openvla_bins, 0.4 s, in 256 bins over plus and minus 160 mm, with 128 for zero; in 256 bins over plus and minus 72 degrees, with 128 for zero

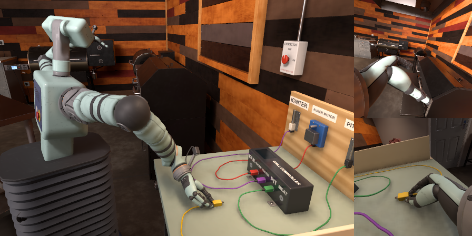R 107 266 760, 80 60 6, -22 39 -89, 1, tips 13 30 104, 14 51 106, 6 37 58. L -447 -453 1484, 68 28 68, 52 46 -72, 81, tips 13 10 103, 18 -89 104, 3 -89 105. Base. Camera 527, -1 -94 -35

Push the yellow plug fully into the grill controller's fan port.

129 121 128 128 128 128 0 128 128 128 128 128 128 128 128 126 128 128 128 128 128 128 255 128 128 128 128 128 128 128 128 128 128 128 128
